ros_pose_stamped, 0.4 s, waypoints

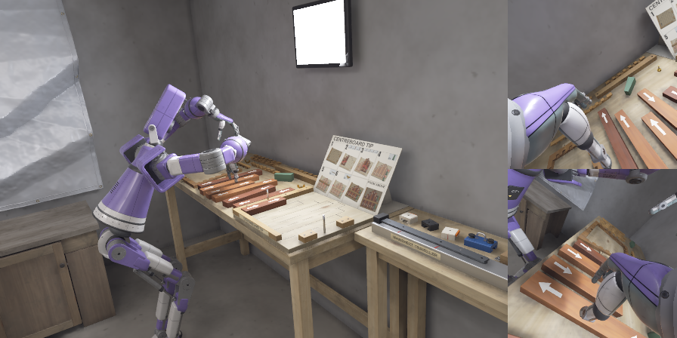R 422 -183 92, -1 3 -100, -1 100 3, 34, tips 15 13 124, 15 80 125, 6 43 74, -10 40 66. L 508 5 267, 0 0 -100, -100 0 0, 96, tips 15 12 123, 21 -106 124, 4 -106 125, -13 -107 122. Base. Camera -374 -1965 703, 44 85 -28, 87 -48 -10
right_pose: {position: {x: 0.4215, y: -0.1828, z: 0.0921}, orientation: {x: 0.006, y: -1.000, z: -0.015, w: 0.003}}
right_gripper: {position: 0.0337}
right_thumb: {thumb_x: 0.0149, thumb_y: 0.0131, thumb_z: 0.1244}
right_index: {index_x: 0.0153, index_y: 0.0801, index_z: 0.1251}
right_middle: {middle_x: 0.0061, middle_y: 0.0434, middle_z: 0.0743}
right_ring: {ring_x: -0.0100, ring_y: 0.0401, ring_z: 0.0659}
left_pose: {position: {x: 0.5078, y: 0.0050, z: 0.2669}, orientation: {x: 0.707, y: -0.707, z: 0.000, w: 0.000}}
left_gripper: {position: 0.0960}
left_thumb: {thumb_x: 0.0151, thumb_y: 0.0120, thumb_z: 0.1231}
left_index: {index_x: 0.0211, index_y: -0.1057, index_z: 0.1242}
left_middle: {middle_x: 0.0040, middle_y: -0.1062, middle_z: 0.1253}
left_ring: {ring_x: -0.0125, ring_y: -0.1069, ring_z: 0.1216}
base: {forward: 0.0000, left: 0.0000, turn_left: 0.000}

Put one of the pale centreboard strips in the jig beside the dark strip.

right_pose: {position: {x: 0.4261, y: -0.1244, z: 0.0741}, orientation: {x: 0.001, y: -1.000, z: -0.002, w: -0.003}}
right_gripper: {position: 0.0338}
right_thumb: {thumb_x: 0.0149, thumb_y: 0.0129, thumb_z: 0.1243}
right_index: {index_x: 0.0148, index_y: 0.0808, index_z: 0.1253}
right_middle: {middle_x: 0.0061, middle_y: 0.0435, middle_z: 0.0736}
right_ring: {ring_x: -0.0100, ring_y: 0.0401, ring_z: 0.0660}
left_pose: {position: {x: 0.5079, y: 0.0049, z: 0.2666}, orientation: {x: 0.707, y: -0.707, z: 0.000, w: 0.001}}
